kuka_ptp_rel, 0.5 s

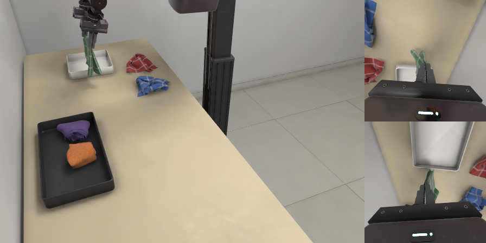R joints 90 40 -97 97 -67 -6 42, 546 -125 231, 22 18 -96, -94 -20 -26, 3. L joints 100 19 -110 98 -65 -8 90, 516 20 231, 28 -6 -96, 94 21 26, 3. Torso joints 846. Base. Camera 436 1431 803, -19 -78 -60, -97 24 0

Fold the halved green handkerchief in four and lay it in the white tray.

R: PTP_REL {A1 0.05, A2 -0.44, A3 0.01, A4 -0.11, A5 -0.18, A6 -0.11, A7 0.32}
R: GRIP(3.4)
L: PTP_REL {A1 0.02, A2 0.53, A3 -0.05, A4 0.34, A5 0.18, A6 -0.06, A7 -0.20}
L: GRIP(3.1)
SET_base({forward 0.7, left -75.4, turn_left -2.34})
